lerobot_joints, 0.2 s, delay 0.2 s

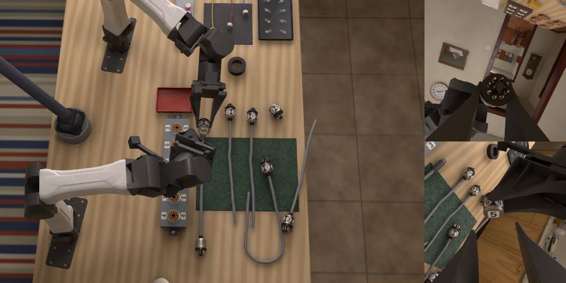R joints 16 2 84 54 50 41, 371 -72 1081, 29 75 -59, 2 61 79, 45. L joints 25 3 107 2 34 -11, 394 -5 1031, 12 -97 -22, 98 15 -15, 30. Camera 523 -541 2390, -7 34 -94, 98 19 0
{"right_j1.pos": 16.4, "right_j2.pos": 1.8, "right_j3.pos": 84.3, "right_j4.pos": 53.9, "right_j5.pos": 50.3, "right_j6.pos": 41.1, "right_grip.pos": 60, "left_j1.pos": 24.7, "left_j2.pos": 3.4, "left_j3.pos": 107.1, "left_j4.pos": 2.4, "left_j5.pos": 33.6, "left_j6.pos": -10.6, "left_grip.pos": 41}

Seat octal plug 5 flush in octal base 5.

{"right_j1.pos": 18.1, "right_j2.pos": 2.0, "right_j3.pos": 85.5, "right_j4.pos": 50.3, "right_j5.pos": 50.7, "right_j6.pos": 43.1, "right_grip.pos": 60, "left_j1.pos": 25.5, "left_j2.pos": 2.6, "left_j3.pos": 107.8, "left_j4.pos": -1.7, "left_j5.pos": 32.5, "left_j6.pos": -7.5, "left_grip.pos": 27}
